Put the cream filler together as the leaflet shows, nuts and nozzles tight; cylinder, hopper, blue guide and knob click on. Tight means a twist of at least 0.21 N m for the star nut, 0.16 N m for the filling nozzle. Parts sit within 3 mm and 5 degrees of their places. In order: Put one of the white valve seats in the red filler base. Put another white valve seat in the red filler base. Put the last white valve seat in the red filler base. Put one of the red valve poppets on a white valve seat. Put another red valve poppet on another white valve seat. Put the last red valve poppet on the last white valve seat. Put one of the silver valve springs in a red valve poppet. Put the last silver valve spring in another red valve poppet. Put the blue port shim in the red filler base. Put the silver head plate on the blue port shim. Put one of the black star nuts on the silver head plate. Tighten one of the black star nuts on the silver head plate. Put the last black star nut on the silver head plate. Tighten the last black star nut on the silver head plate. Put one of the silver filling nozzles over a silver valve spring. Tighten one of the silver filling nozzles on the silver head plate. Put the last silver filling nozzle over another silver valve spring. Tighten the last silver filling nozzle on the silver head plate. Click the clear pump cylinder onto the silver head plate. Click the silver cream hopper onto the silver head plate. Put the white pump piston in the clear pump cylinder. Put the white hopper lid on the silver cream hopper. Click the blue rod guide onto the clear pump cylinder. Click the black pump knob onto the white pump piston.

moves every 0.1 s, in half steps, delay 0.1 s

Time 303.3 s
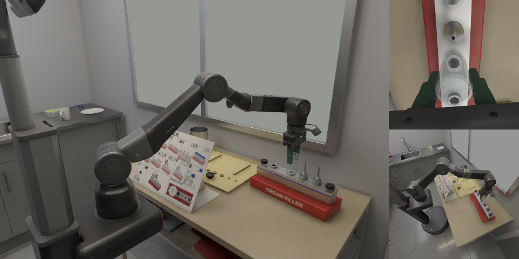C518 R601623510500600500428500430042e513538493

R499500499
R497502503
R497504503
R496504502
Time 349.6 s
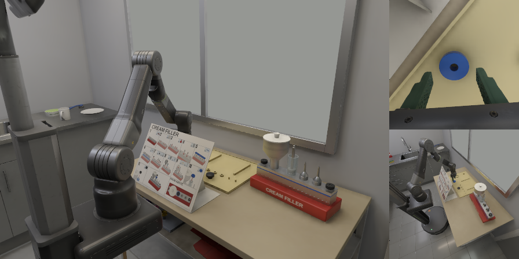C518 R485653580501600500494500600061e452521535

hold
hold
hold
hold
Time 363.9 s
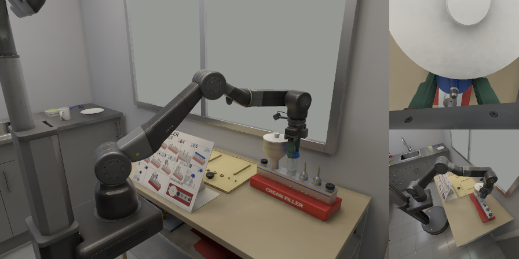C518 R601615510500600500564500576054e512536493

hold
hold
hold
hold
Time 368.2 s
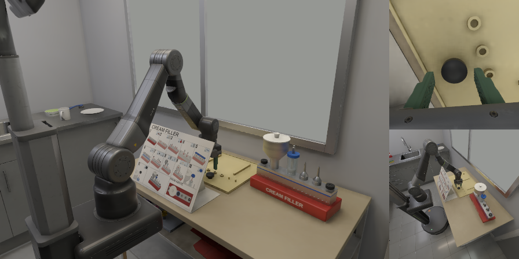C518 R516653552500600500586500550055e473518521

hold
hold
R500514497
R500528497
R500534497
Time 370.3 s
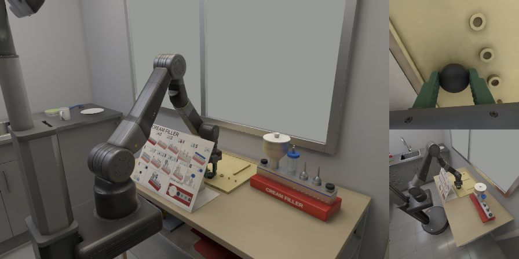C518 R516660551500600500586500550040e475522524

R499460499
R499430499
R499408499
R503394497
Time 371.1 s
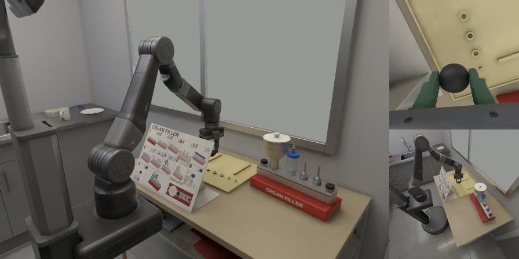C518 R521624549500600500586500550040e465505506

R568422466
R578434461500502500500
R584444458
R588450454
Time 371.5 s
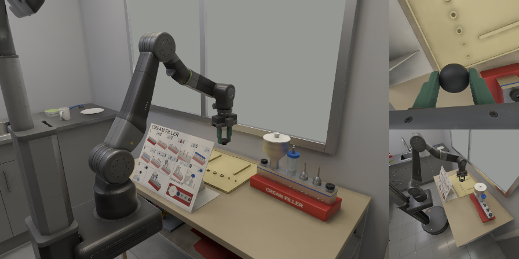C518 R537609542500600501587500550040e469503499

R589454455
R589454455499502499500
R589454455
R589454455
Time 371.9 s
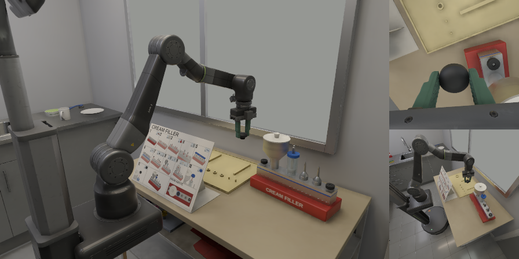C518 R557599532500600500587500549040e478507496

R589454455500502500500
R588454457
R588454457
R588454457
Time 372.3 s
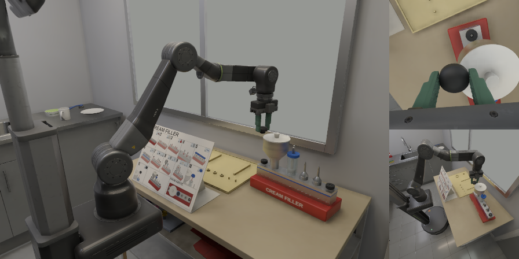C518 R576590523500600500588500548040e490513494

R589460455500502497500
R589482455
R585512457500502500500
R563548469
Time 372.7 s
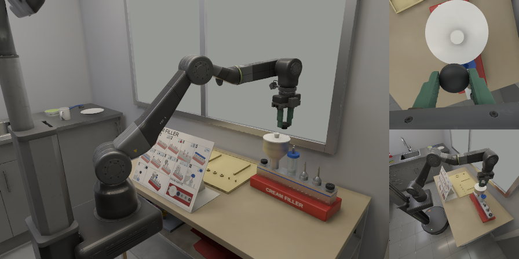C518 R595586513500600500588500547040e505527493

R535572484
R511564494
R500542497
R497518500
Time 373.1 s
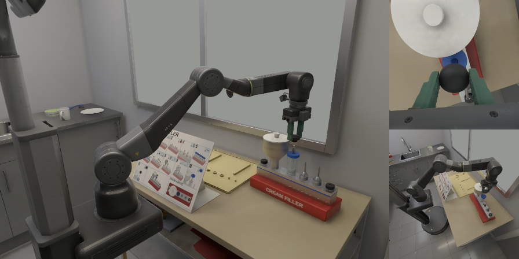C518 R601599511500600500588500547040e510533492

hold
hold
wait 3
R493498502
hold
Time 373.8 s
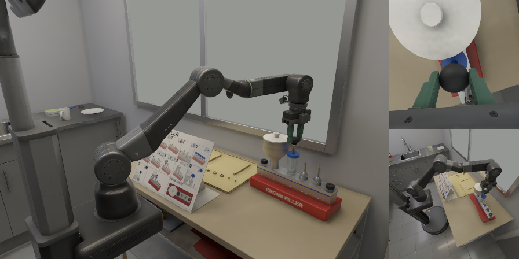C518 R601600511500600500588500547040e510533493

hold
hold
R500502497
R501506496
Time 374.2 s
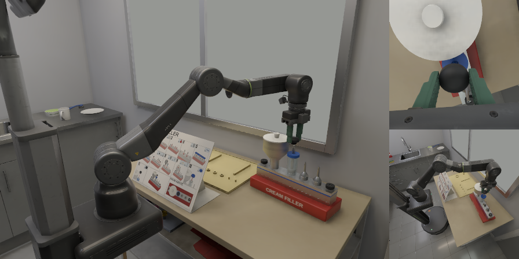C518 R601600511500600500588500547040e510533493

R500506497
R497504500
R496502502
hold
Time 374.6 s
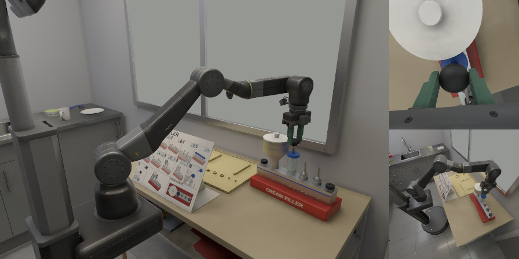C518 R601601511500600500588500547040e510533493

hold
R496498499
R497498497
R500498497
R500498500
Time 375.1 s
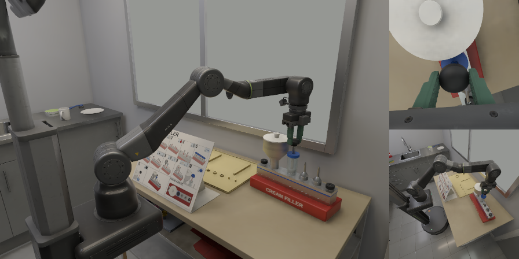C518 R601601510500600500588500547040e510533492

hold
R496498504
R494500503
hold
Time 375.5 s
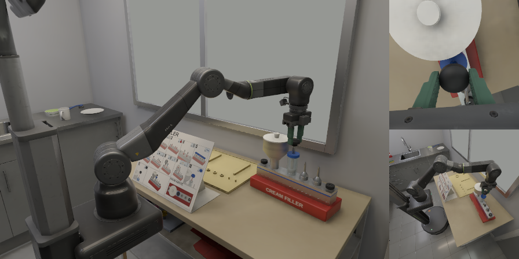C518 R601602511500600500588500547040e510534493

R496502499
R497506497
R497508500
R497504500
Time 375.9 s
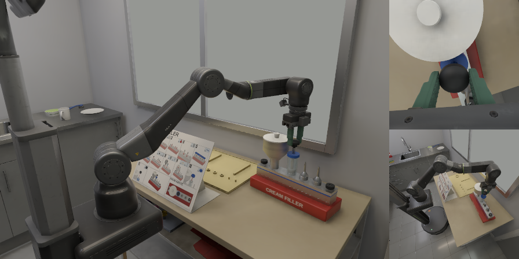C518 R601603510500600500588500547040e510534493

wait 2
R497504500
R497506500
R497510500
R497516500
R497518500
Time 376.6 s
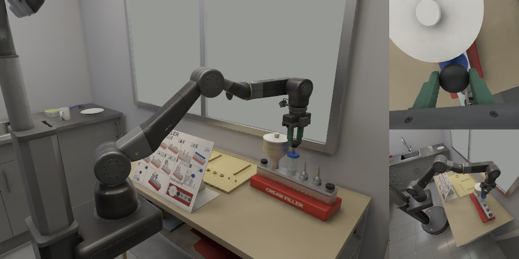C518 R601603510501600500588499547040e510534493

R497522500500500500500
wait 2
R499516501
R499510501
R497504500
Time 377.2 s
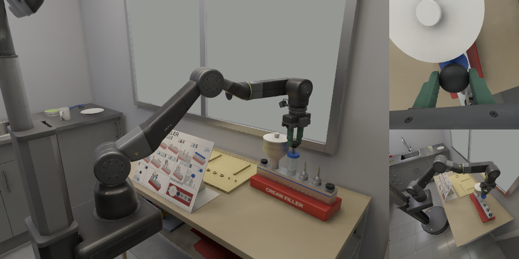C518 R601603510500600500588500547040e510534493

R497498500
hold
hold
hold
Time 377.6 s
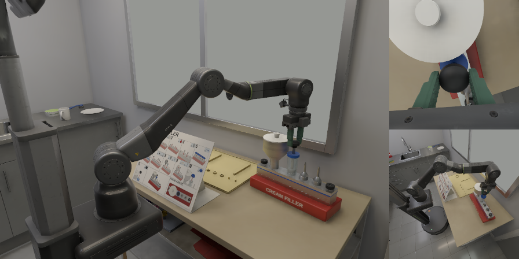C518 R601603511500600500588500547040e510534493

R497498500500500500514
hold
hold
hold
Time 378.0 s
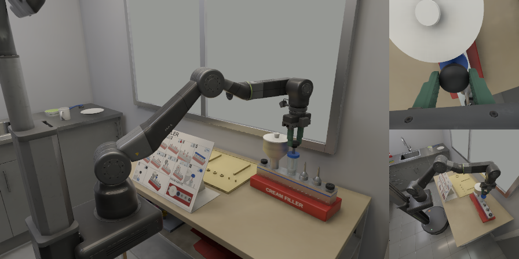C518 R601603511500600500588500547041e510534493

hold
hold
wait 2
R497484500
R494466500500500500506
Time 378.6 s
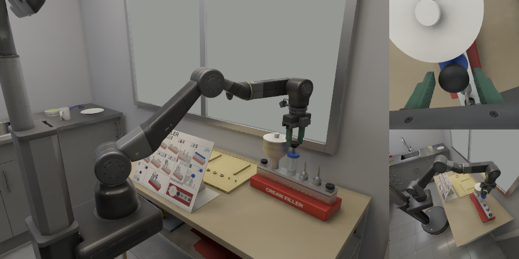C518 R601602511500600500588500547054e510534493

R489442497
R479426493500500500530
R459420488
R440424482500500500540
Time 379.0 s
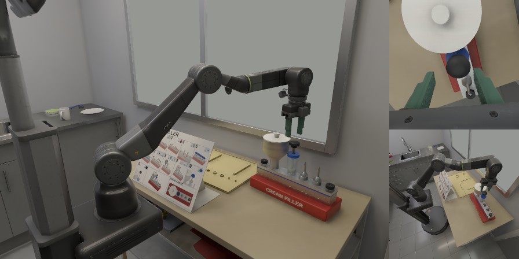C518 R597589509500600500588500547071e506527491

R434428479500500500534
R440440482500500500517
R459472488
R476500494
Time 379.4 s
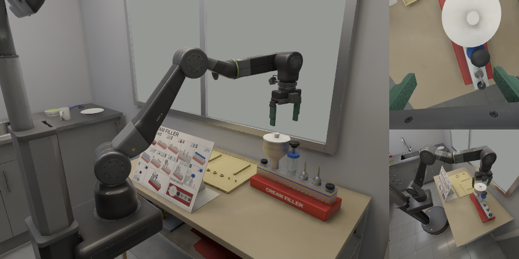C518 R585577505501600500588499547110e494514487

R489508497
hold
hold
hold
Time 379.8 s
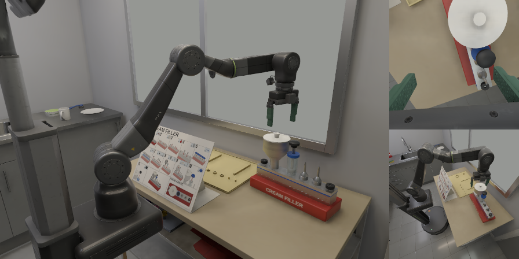C518 R584578505500600500588500547110e493514486

hold
hold
hold
hold
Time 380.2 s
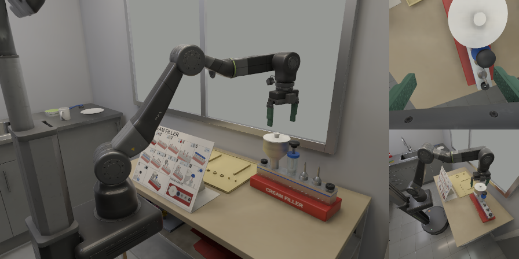C518 R584578505500600500588500547110e493514486

hold
hold
hold
hold
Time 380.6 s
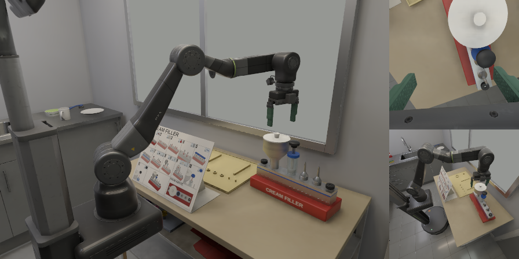C518 R584578505500600500588500547110e493514486

done
